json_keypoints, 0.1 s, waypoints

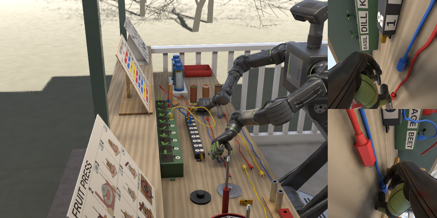R 487 -373 2, -3 -74 -67, 100 -6 2, 7, tips 16 32 106, 18 64 108, 7 43 74, -10 40 66, -21 39 59. L 497 264 38, 1 74 -67, -100 1 0, 12, tips 17 -28 106, 17 -66 108, 7 -44 74, -10 -40 67, -21 -39 60. Base. Camera 814 1607 886, -4 -92 -40, -100 5 -2
{"right": {"points": [491.2, -284.1, 82.2, 473.9, -372.2, 1.4, 501.0, -373.8, 2.0], "thumb": [16.2, 31.6, 106.4], "index": [17.5, 64.3, 108.0], "middle": [6.5, 43.3, 74.2], "ring": [-9.9, 40.1, 66.1], "little": [-21.5, 38.9, 59.4]}, "left": {"points": [495.5, 175.1, 118.8, 480.7, 264.4, 38.3, 513.1, 264.0, 38.5], "thumb": [17.5, -27.7, 106.3], "index": [17.3, -66.3, 107.7], "middle": [6.6, -43.9, 73.8], "ring": [-10.0, -40.2, 66.5], "little": [-21.0, -39.3, 59.8]}, "base": [0.0, 0.0, 0.000]}

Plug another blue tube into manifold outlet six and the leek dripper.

{"right": {"points": [488.3, -284.2, 76.2, 473.2, -372.1, -4.8, 495.1, -373.3, -4.6], "thumb": [18.5, 37.4, 102.9], "index": [19.6, 55.0, 104.0], "middle": [6.5, 43.3, 72.8], "ring": [-9.9, 40.2, 65.9], "little": [-20.9, 38.7, 59.0]}, "left": {"points": [495.4, 174.9, 119.5, 480.5, 263.8, 38.6, 513.7, 263.4, 38.8], "thumb": [17.5, -27.9, 106.3], "index": [17.6, -67.0, 107.8], "middle": [6.6, -44.0, 74.0], "ring": [-10.0, -40.2, 66.4], "little": [-20.7, -39.3, 60.0]}, "base": [0.0, 0.2, 0.000]}
